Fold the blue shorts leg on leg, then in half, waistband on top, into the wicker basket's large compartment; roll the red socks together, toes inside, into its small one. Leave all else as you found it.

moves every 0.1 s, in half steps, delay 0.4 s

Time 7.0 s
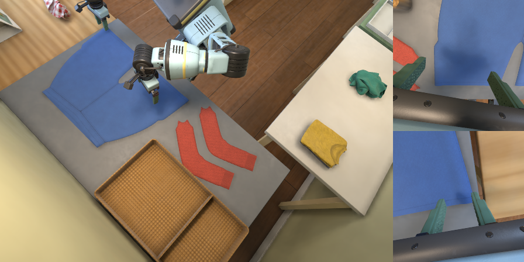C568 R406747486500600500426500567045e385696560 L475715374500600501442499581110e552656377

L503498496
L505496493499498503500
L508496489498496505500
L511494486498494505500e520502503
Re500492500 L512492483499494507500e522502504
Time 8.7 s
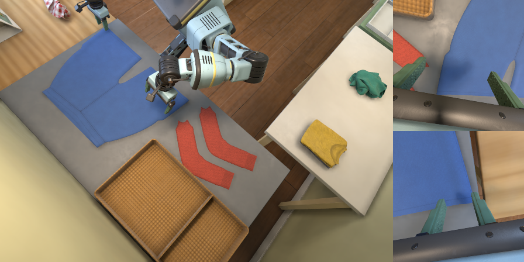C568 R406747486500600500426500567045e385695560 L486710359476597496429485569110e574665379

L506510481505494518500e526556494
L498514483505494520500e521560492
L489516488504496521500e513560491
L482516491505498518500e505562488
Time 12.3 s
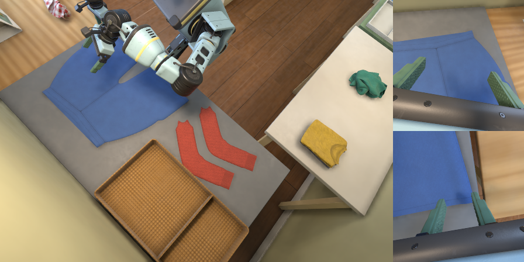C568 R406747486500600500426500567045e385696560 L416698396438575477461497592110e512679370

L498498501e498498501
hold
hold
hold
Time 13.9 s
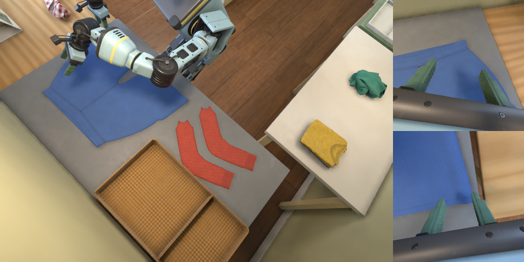C568 R406747486500600500426500567045e385696560 L385716395441578478465500594067e488686382

L455544496501502497500
L458544497e466518535
L462544497500502500500
L464542496500500500497
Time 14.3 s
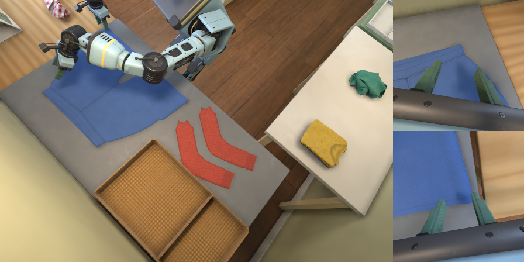C568 R406747486500600500426500567045e385696560 L373726394442579480467500594050e479692389

L467544497500500500500
L468542498
L471542497
L474542497
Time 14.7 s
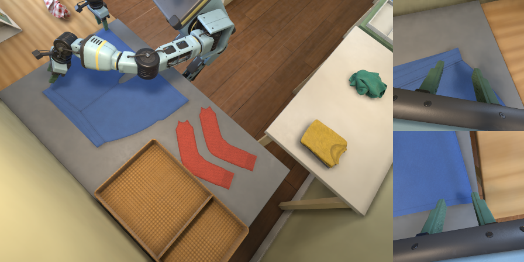C568 R406747486500600500426500567045e385696560 L364736393443580481468500595047e472697397

L477542498
L479538499500500500497
L488522499
hold
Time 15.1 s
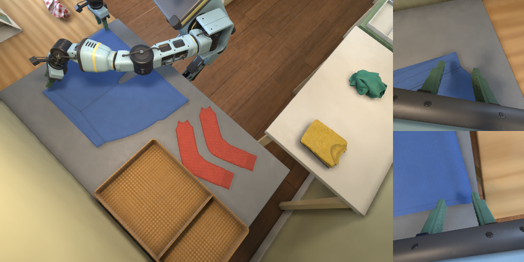C568 R406747486500600500426500567045e385696560 L358746392443580481468500595047e466703406

L501500497
hold
hold
hold
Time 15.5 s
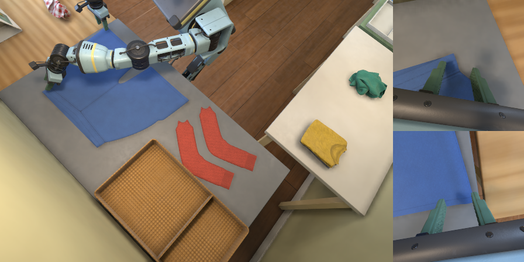C568 R406747486500600500426500567045e385696560 L355751392443580481468500595044e463706412

R498518501 L497508499
R497534504 L496516497
R496538504 L496520500
R496534502 L496516497
R498528501 L499514498
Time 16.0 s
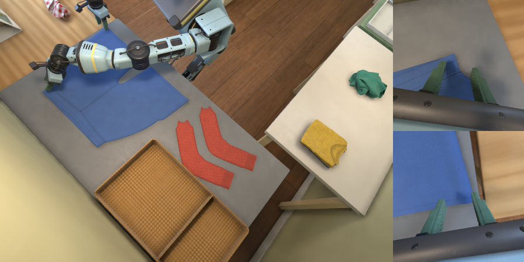C568 R406747486500600500426500567045e385697560 L355751392443580481468500595044e463706413

R499522503 L500512500
R498516501 L500510500
R498512501 L498510501
R500510500 L499508498
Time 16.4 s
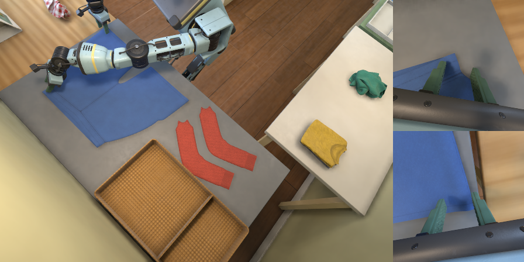C568 R406755486500600500426500567045e385701561 L355755392443580481468500595044e462708416

R500508500 L500506500
R500508500 L500506500
R500510500e500496500
L498506501
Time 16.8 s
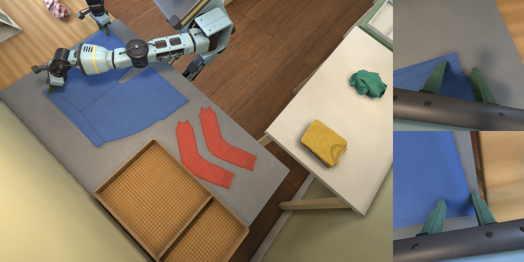C568 R405759486500600500426500567045e385702561 L355757392443580481468500595044e461709417

hold
hold
hold
R502510499502500499493 L501504497500500500494
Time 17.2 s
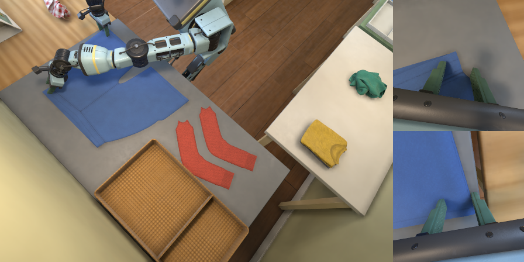C568 R405759486500600499426501567045e385701561 L355758392443579480468500595044e461709419

R504508498502500499490 L501504497500500500490
R505508497503500501490 L502506495
R504508498501500502490 L501504497502500499490
R504508498 L501504497502500499490
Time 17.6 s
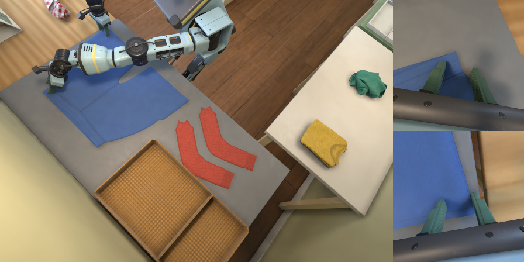C568 R405759486500600499426501567045e385701561 L355758392443579480468501595044e461709418

R502508499502500499494 L500506500502500499495
R504508498 L501506497
R502508499500500500493 L501506497502500499493
R504508498 L503506496
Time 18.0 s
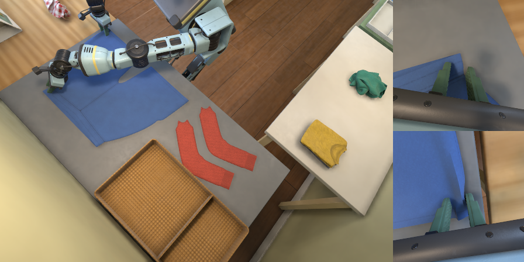C568 R406759486500600499426500567025e385701560 L355758390443579480468501595024e462709417

R502508499503500501494 L501506497500500500495
R504506498 L503506496
L503506496
R502508499
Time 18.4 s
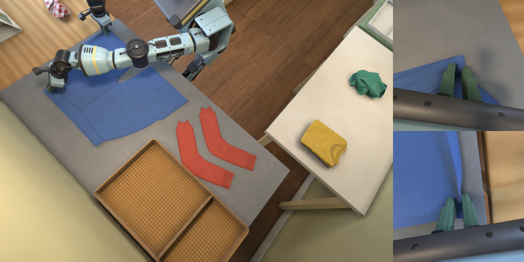C568 R407759485500600499426501567014e385701560 L355758390442579481468500595013e462709416

hold
R502508499499500498495 L500506496
hold
R502506499502500499500
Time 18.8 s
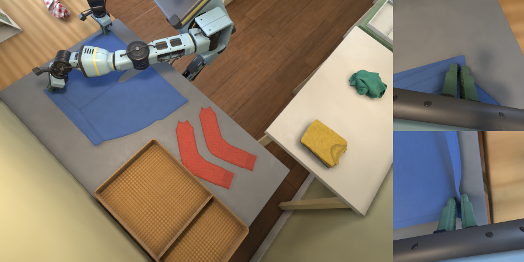C568 R407759485499600500426500567010e385701559 L355758390442579480468500595007e463709414

hold
hold
R503508501501500497490
hold
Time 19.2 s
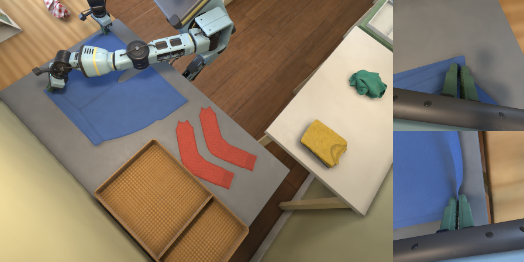C568 R407759485500600499426500567005e385701558 L355758390442579480468500595007e462709415

hold
hold
hold
hold
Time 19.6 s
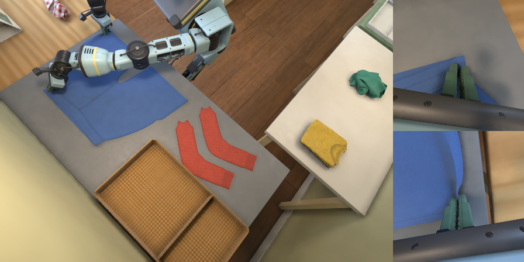C568 R407759485500600500426500567004e385701558 L355758390442579481468500595007e462709415

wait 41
R504490498 L502496495
R505472497 L504486494
R506462495 L504480496
R508460494 L503476496498500501495
R507460492 L503478496
R509462491500500500500 L504478494501500502500
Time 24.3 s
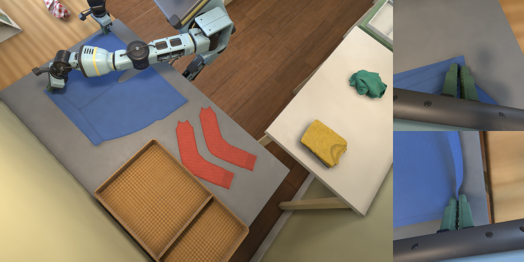C568 R408756484500600500426500567004e385700558 L356756389443580481468500595007e463708413

R511460490 L504480494501500502500
R511462490e501474484 L504480496
R512462487 L504480496e508484485
R512462487 L506478495
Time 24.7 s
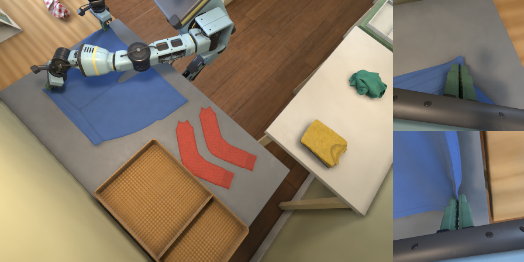C568 R409747482500600500426500567004e385696556 L356752389442579480468500595003e465706410

R513460487 L506478495499500503500
R515462486500498500500 L506484495
R516462483 L505482493500498500500
R515462481500498500500 L507480492500498500500
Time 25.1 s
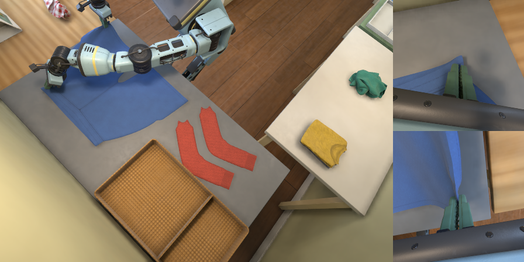C568 R412739480500600500426500567004e385690552 L357747388442579480468500595003e466703406

R519464479 L509480491
R522462478500498500500 L508480489
R521462476 L510480488500498500500
R523462475502498499500 L511482490
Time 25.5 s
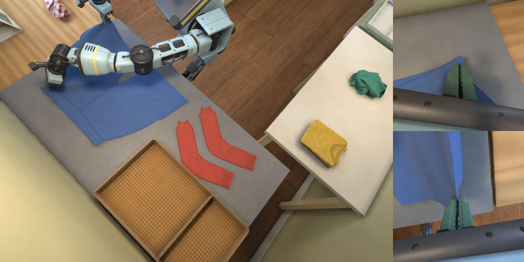C568 R415730476500600500425500566004e386686547 L359743386441578479467500594003e468701403

R525462474e511470465 L510482488
R526464471500498500500e513470464 L511482486499498503500
R528464470e513474464 L512480487
R529464469500498500500e515478459 L512482487
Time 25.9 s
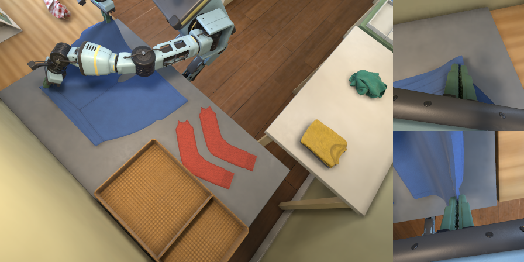C568 R420722471500600500424500565004e387681539 L361738384441578479466500594003e470699399

R530464467500498500500e518474460 L513482487
R528466468499498498500e519474463 L513484487500498500500
R517478480
R506494495 L501498497
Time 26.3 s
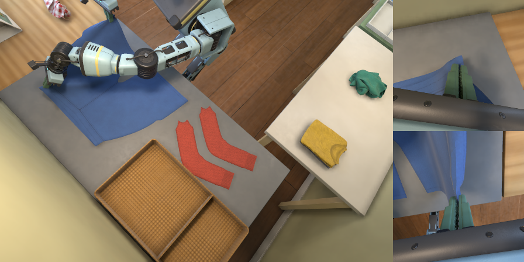C568 R426714465500600500423500564004e391675531 L364734381441577478465500594003e473697396

hold
hold
hold
hold
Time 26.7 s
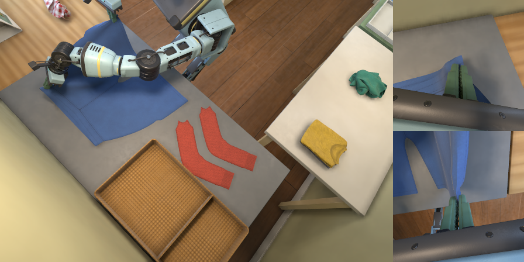C568 R430709460500600500423500564004e393672526 L365732379441577478465500594003e475696394

hold
hold
B499503499
B498506499
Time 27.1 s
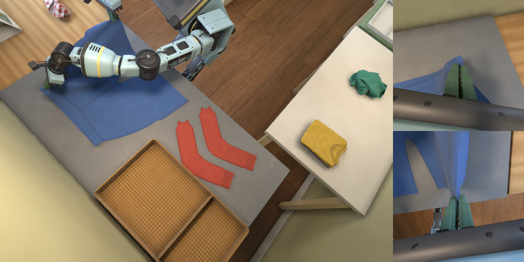C568 R430709460500600500423500564004e393672526 L365732379441577478465500594003e474696394

B497511498
B495515497
B494519495
B493522494
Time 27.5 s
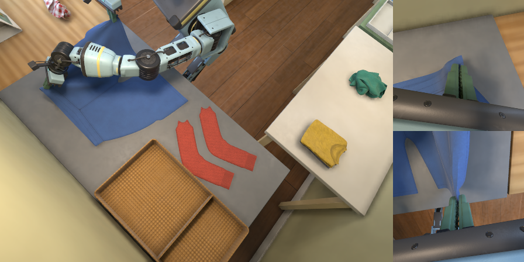C568 R431709460500600500423500564004e394672526 L366732379441577478465500594003e475696393

B493525494
B492528493
L500500500 B491531493
B490533492
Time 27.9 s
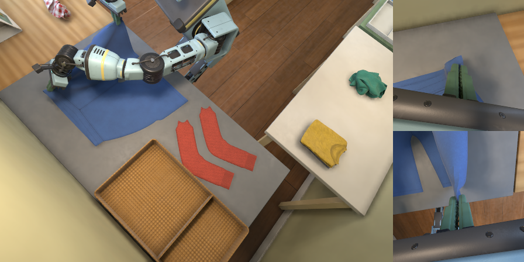C568 R437709456500600500424500565004e401672522 L371732376441577478466500594003e480696389

B489535492
B489537491
B489538491
B489538491
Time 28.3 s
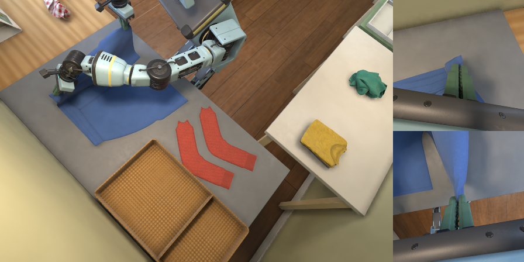C568 R447709449500600500425500566004e412672516 L379732371440577480468500595003e488696381

B489538491
B489537491
B489536491
B489535492
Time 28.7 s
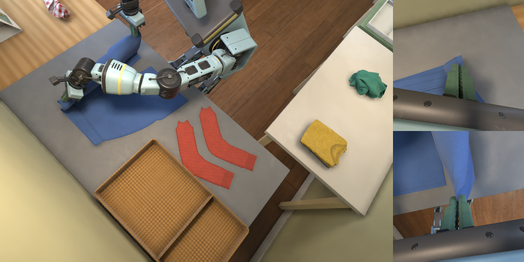C568 R458709440500600500427500568004e426672508 L389732364440577481471500596003e498696371

B490533492
B491530492
B492528493
B492525494
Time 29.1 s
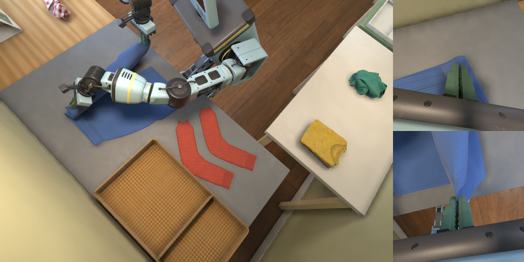C568 R470709432500600500429500570004e439672500 L398732357439577483473500596003e508696361

B493522495
B494518496
B496514497
B497510498
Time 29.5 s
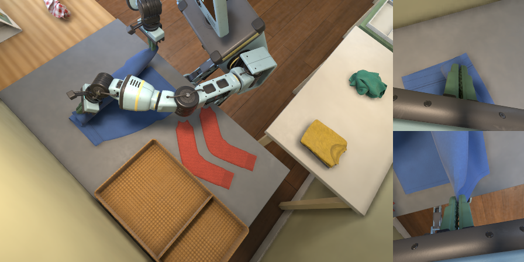C568 R478709425500600500430500572004e449672494 L405732351439577484475500597003e515696354

B498506498
hold
hold
hold
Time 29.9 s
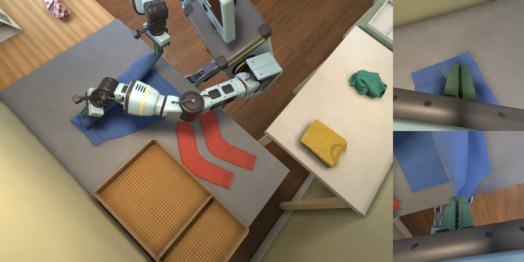C568 R483709421500600500431500572004e454672491 L409732348438577485476500597003e519696350

hold
hold
hold
hold
